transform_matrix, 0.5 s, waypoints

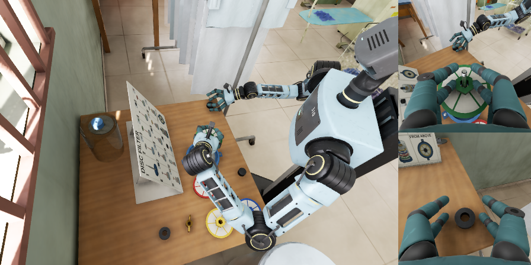R 490 -201 33, 81 31 -50, 36 -93 0, 57, tips 19 -35 131, 19 39 131, -19 36 131, -19 -39 132. L 420 124 205, 0 -87 -50, -100 0 0, 20, tips 19 18 131, 19 -18 131, -19 -22 132, -19 22 132. Base. Camera 392 594 848, 9 -58 -81, -93 -33 13
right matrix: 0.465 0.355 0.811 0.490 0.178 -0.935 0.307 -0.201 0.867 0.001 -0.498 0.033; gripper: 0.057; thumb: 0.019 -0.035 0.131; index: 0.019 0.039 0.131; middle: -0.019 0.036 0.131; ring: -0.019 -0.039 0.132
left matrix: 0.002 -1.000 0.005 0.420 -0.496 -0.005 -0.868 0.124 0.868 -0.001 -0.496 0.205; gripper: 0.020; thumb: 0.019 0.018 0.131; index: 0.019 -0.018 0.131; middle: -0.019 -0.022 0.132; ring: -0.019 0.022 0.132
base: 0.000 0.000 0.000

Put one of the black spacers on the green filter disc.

right matrix: 0.466 0.354 0.811 0.490 0.178 -0.935 0.306 -0.201 0.867 0.002 -0.499 0.027; gripper: 0.031; thumb: 0.019 -0.022 0.131; index: 0.019 0.024 0.132; middle: -0.019 0.024 0.131; ring: -0.019 -0.027 0.131
left matrix: 0.003 -1.000 0.005 0.419 -0.501 -0.006 -0.866 0.124 0.866 0.000 -0.501 0.106; thumb: 0.019 0.018 0.132; middle: -0.019 0.018 0.110; ring: -0.019 -0.018 0.110
